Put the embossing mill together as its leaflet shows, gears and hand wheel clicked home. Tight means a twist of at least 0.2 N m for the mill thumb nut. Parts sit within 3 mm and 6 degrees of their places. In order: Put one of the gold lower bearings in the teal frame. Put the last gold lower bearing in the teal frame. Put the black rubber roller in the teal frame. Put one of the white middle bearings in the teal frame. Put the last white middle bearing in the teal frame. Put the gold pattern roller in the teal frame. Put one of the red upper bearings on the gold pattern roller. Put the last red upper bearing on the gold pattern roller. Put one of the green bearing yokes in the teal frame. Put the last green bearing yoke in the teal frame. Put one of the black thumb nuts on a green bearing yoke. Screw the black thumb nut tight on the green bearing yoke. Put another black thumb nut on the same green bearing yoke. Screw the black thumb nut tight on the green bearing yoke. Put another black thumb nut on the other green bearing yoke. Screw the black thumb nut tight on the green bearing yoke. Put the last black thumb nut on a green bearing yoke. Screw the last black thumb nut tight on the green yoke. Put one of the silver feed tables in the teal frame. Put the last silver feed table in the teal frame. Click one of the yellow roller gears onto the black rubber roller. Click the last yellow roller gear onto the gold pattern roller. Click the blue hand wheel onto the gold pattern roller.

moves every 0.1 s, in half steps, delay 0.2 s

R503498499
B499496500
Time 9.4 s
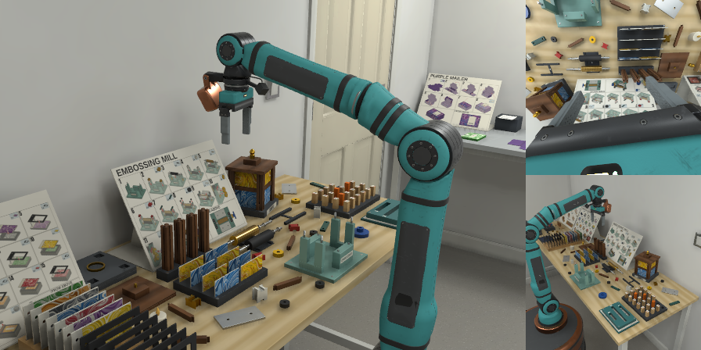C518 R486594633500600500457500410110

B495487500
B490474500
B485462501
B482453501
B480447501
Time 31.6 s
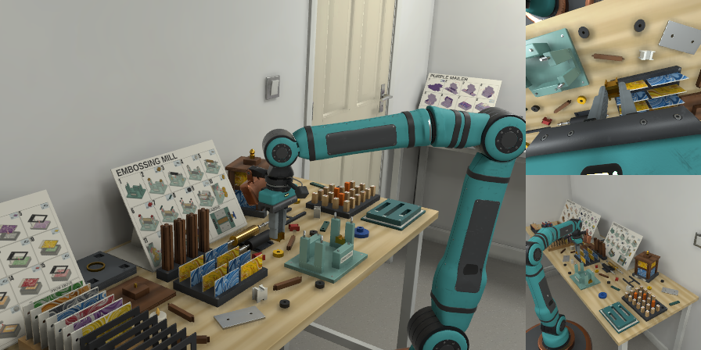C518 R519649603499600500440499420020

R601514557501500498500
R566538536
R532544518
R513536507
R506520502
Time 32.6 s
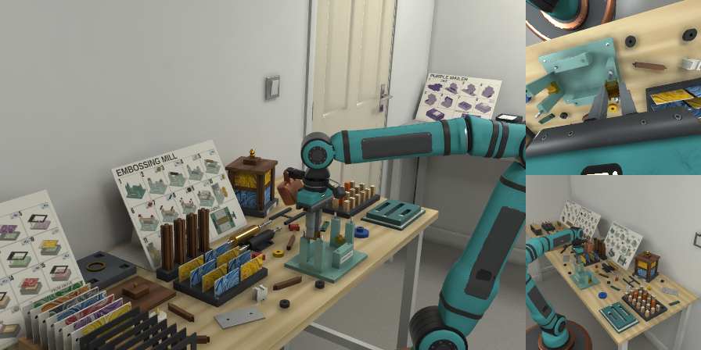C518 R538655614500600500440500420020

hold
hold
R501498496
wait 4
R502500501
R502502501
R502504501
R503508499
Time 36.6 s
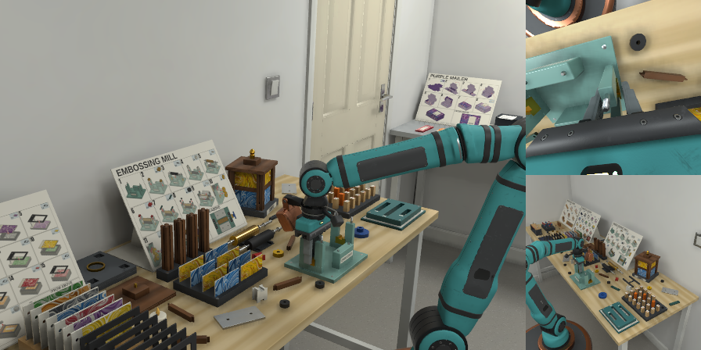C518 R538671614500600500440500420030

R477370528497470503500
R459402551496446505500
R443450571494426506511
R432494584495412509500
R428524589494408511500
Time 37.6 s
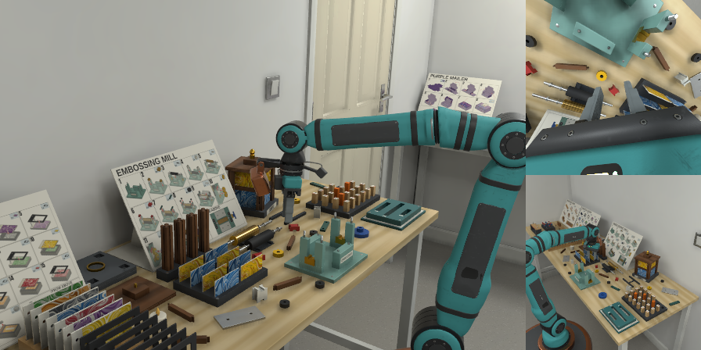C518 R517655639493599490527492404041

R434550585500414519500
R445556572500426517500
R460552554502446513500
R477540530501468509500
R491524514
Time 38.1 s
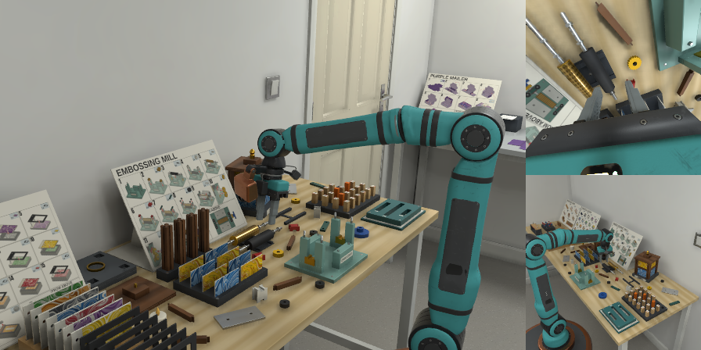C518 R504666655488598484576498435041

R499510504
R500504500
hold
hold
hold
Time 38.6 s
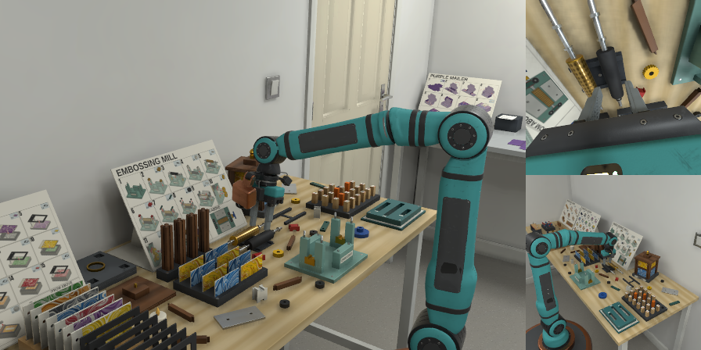C518 R503669657487598483580500439041

R501532498
R501562498500498500500
R501570498
R501550498
R503526499
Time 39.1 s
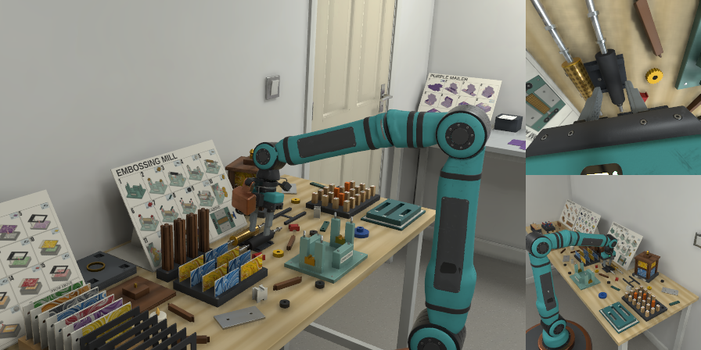C518 R502678657488598483580500440041

hold
hold
hold
R500498500502500501460
R500498500502500501460
R501498498500500500460
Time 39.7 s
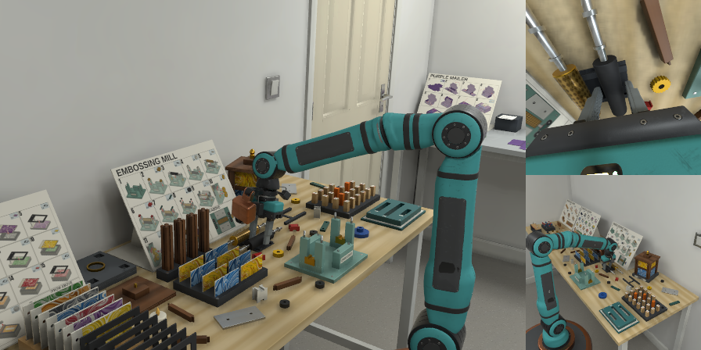C518 R503681657488598483580500440041

R503498499
hold
hold
R500498500500500500490
R500498500500500500490
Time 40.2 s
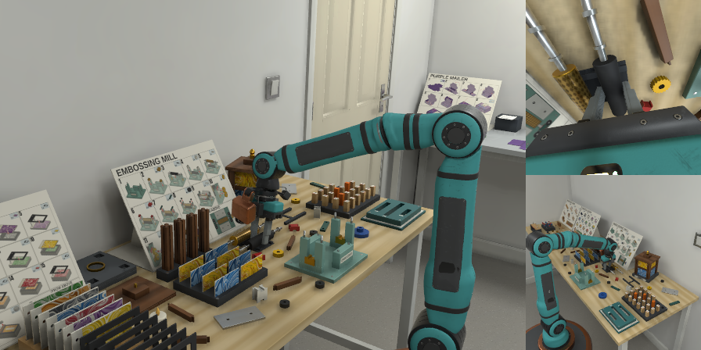C518 R503681657488598483580500440031

R500498500502500501490
hold
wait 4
R526462486
R553426470
R584398453
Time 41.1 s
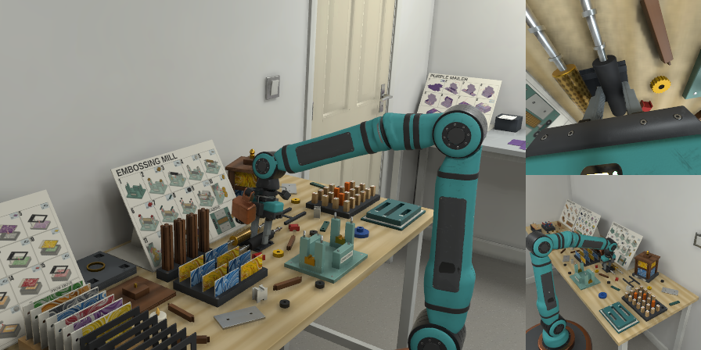C518 R503680657488598484580500440031

R602396445
R610404441498500499500
R613410438
R616412437
R616416437
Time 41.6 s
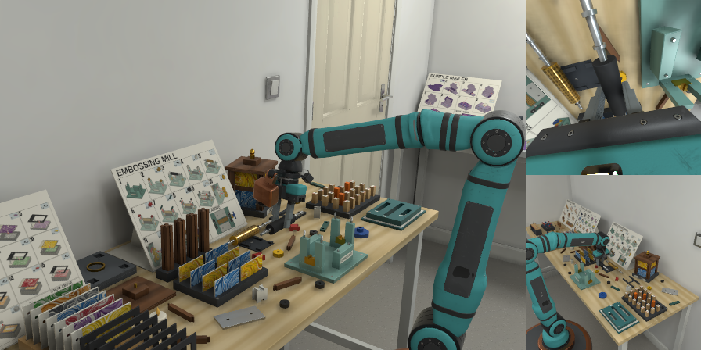C518 R523660646487598484580501440031

R621436434
R620468436
R600528446
R568580463
R537604479
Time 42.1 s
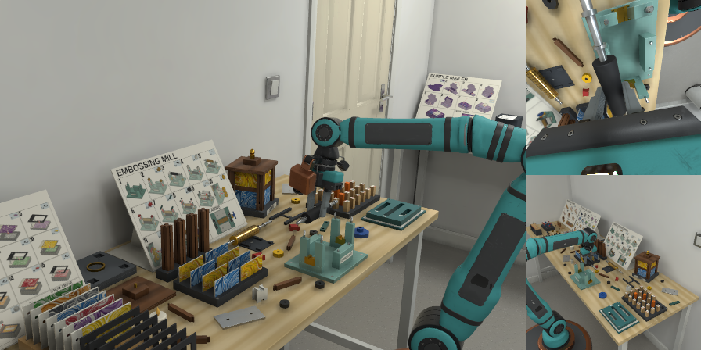C518 R546650633487598484580501440031

R518596491
R508566496
R503540499
R502520501
hold
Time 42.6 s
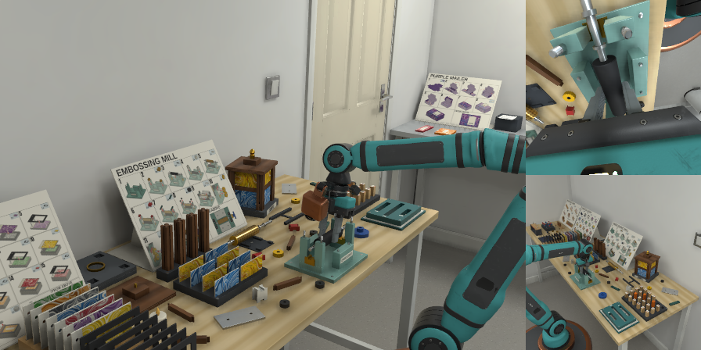C518 R551668630488598483580500440031

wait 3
R501498498
R501500498
R501504498
R500506500
R502508501
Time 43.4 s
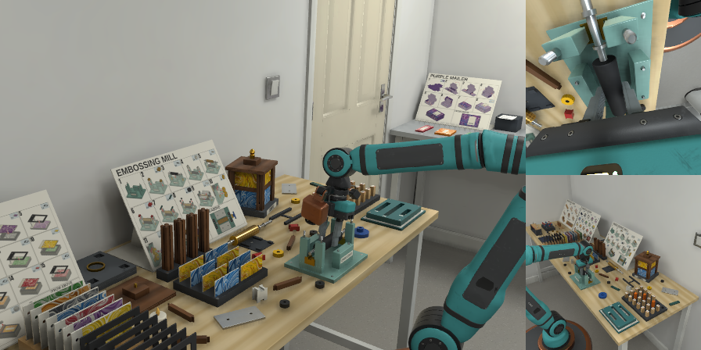C518 R551670630488598483580500440031

R502508501
R503508499
R501508498
R501508498
hold
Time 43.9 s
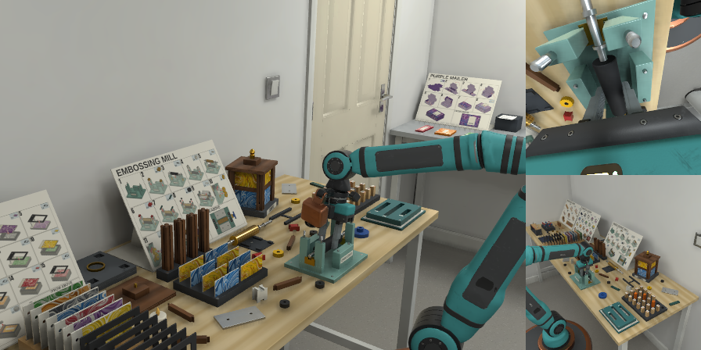C518 R551672630488598483580500440031

hold
R502498501
hold
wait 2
R502500501500500500510
hold
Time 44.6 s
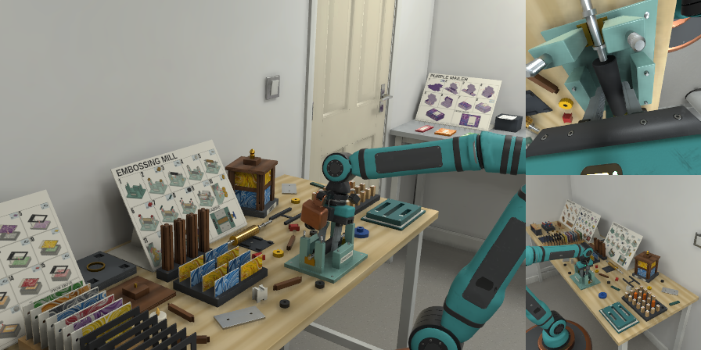C518 R551673630488598483580500440031

hold
R501498498
R501490498
R501454498
R501412498
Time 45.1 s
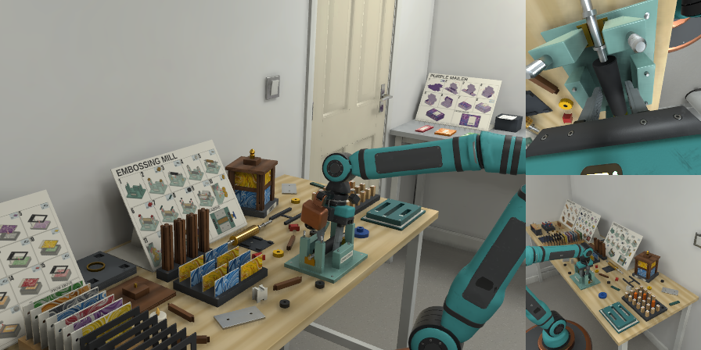C518 R551673630488598483580500440041

R493374489
R481362476503502499500
R459386454503506497500
R438422434506508494489
R420464415507510492500
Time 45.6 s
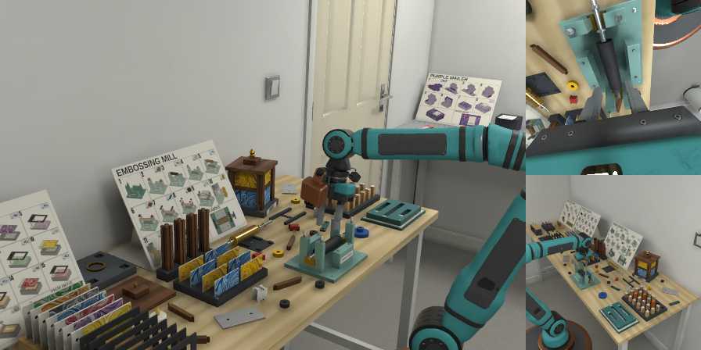C518 R548651627488598485579500439041

R410498400507512492500
R402522391507512492500
R398534386507512492500
R397538383507512492500
R395540383507514492500
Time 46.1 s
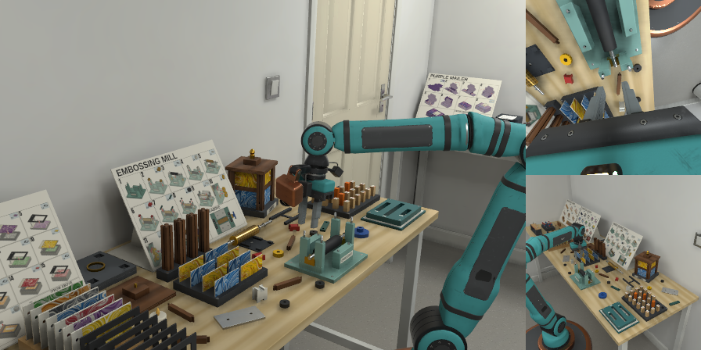C518 R528650606494600492574499432030

R397546383509514493500
R398554386508514494500
R411566399508512494500
R429576418506510496500
R454574444
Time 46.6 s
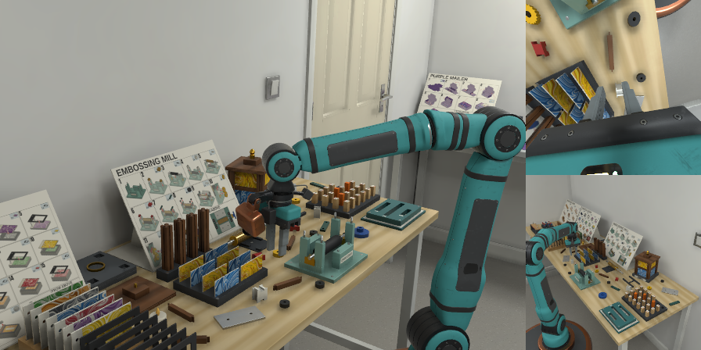C518 R507661583499600499567500426030

R475556468
R490534486
R499516496
hold
hold
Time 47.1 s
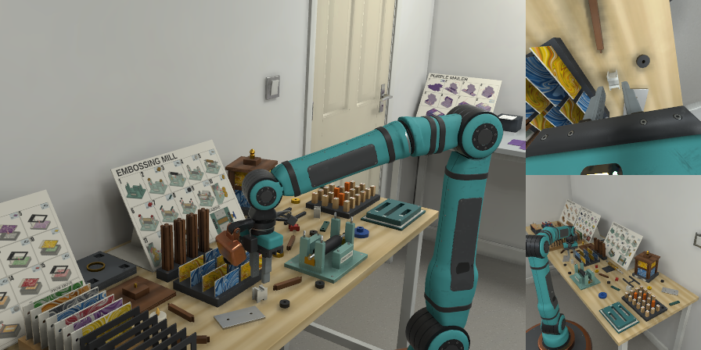C518 R502670578500600500565500424030

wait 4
R501498503
hold
hold
hold
R502524501500506500500
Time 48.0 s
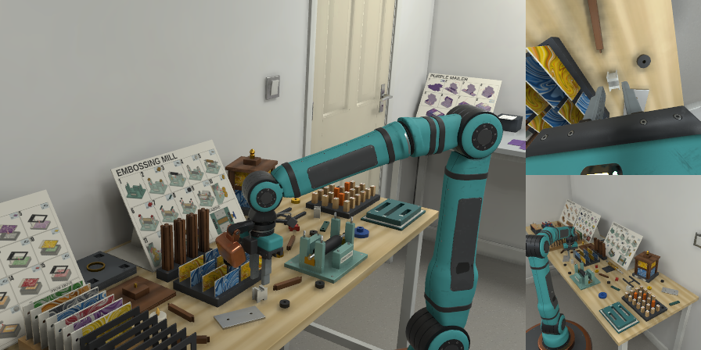C518 R502671578500600500565500424030

R502548501500510500500
R502554501
R504542501
R504522501500502500500
R504510501
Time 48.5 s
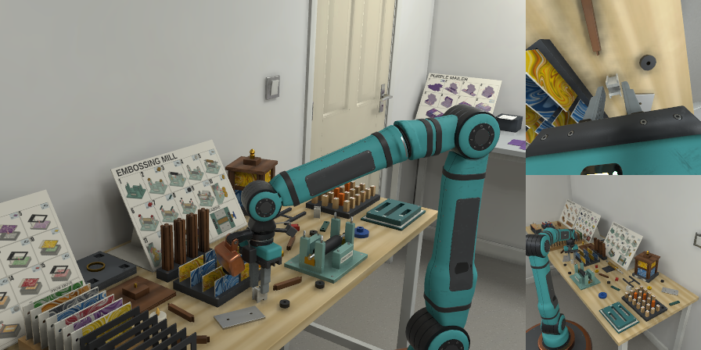C518 R502679578500600500562500422030

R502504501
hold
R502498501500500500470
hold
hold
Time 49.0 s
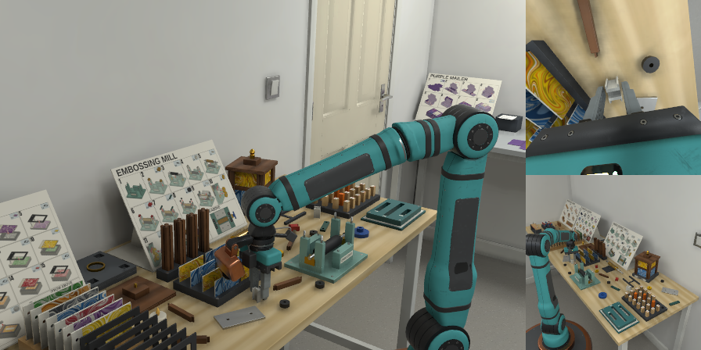C518 R502680578500600500562500421020

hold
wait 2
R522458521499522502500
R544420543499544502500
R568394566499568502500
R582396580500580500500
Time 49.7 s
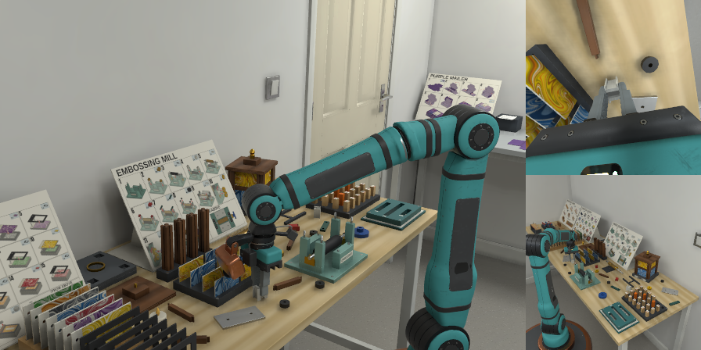C518 R505675581500600500554500416020

R587404586501588498500
R590406589501592498500
R590406589503592499500
R592410588503592499500
R590430587503592499500
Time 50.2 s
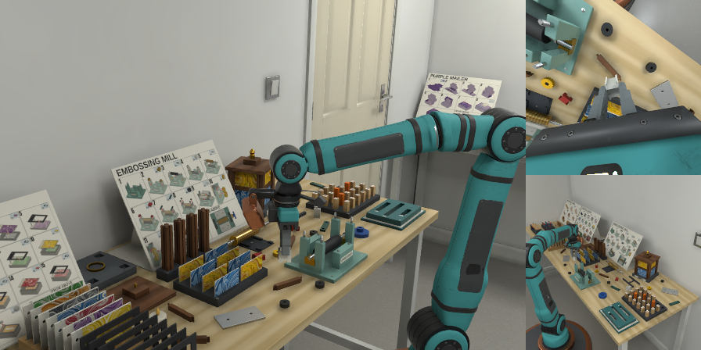C518 R522655598499600499495499400020

R587456584501590498500
R566500566501568498500
R542534542503544499500
R522546521503522499500
R510538508
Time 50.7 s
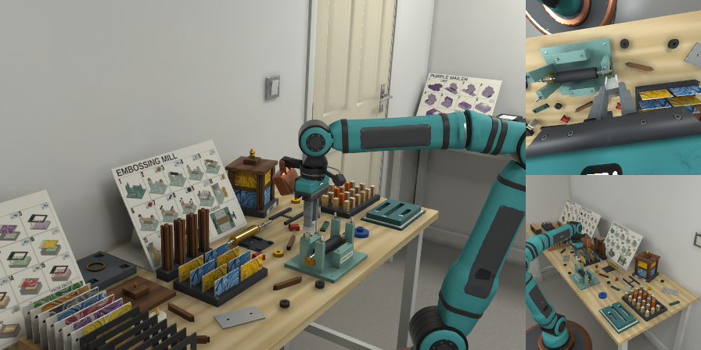C518 R538650613500600500442499418020

R504522501
R502510501
hold
hold
hold
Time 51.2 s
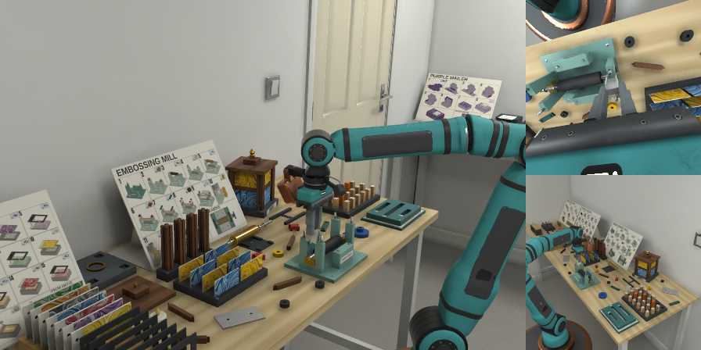C518 R538653614500600500440499420020

R501500503
R496502505
R495504507
R495508507
R496510505
R502496501500500500500
hold
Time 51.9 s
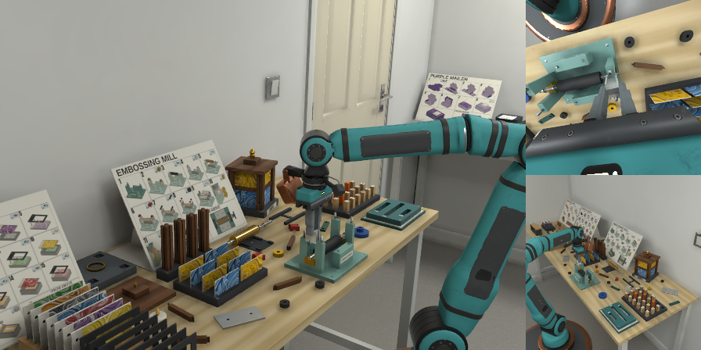C518 R538654614501600499440499420020

R502492501
hold
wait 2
R497498501504500501500
R494500504506500502500
hold
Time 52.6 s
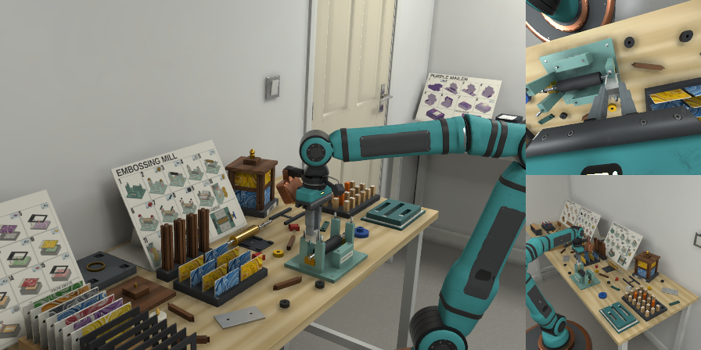C518 R538654614501600498440499420020

hold
hold
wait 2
R494500506
hold
R492500506
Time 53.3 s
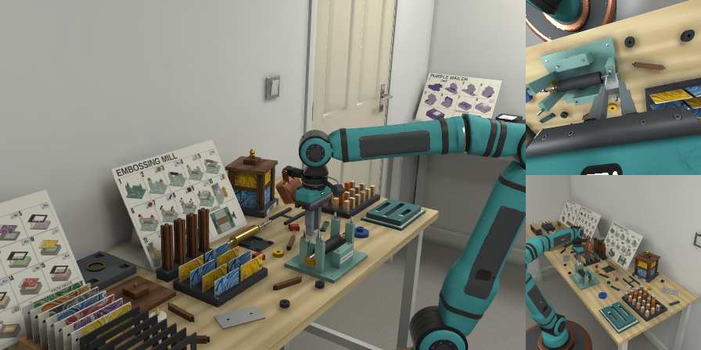C518 R538654614502600499440500420020

R492500506
hold
R494500504
R499502502
hold
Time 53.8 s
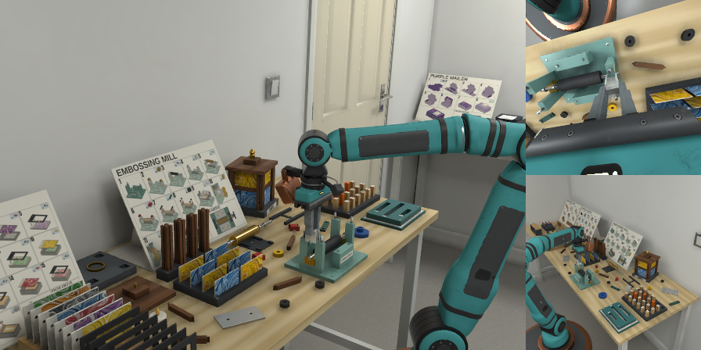C518 R537654614502600499440501420020

R500502500
R500500500
R503500499
hold
R503500499501500503500
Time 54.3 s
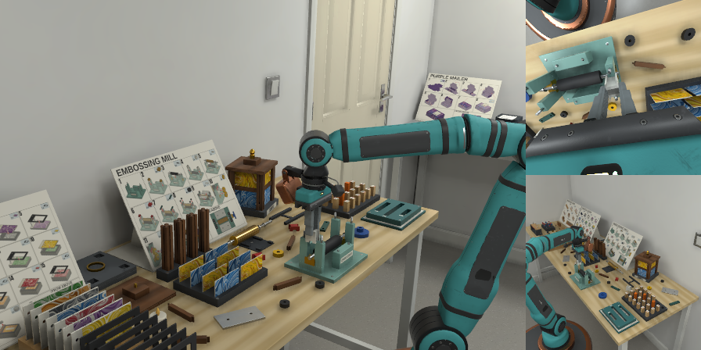C518 R537654614501600500440500420020

R503498499
hold
hold
hold
hold
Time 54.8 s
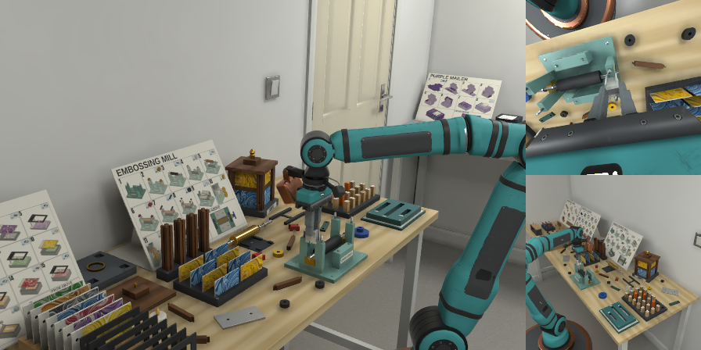C518 R538654614500600501440500420020

R503498497
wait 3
R501500498
hold
R501504498
R502508501
R502512501
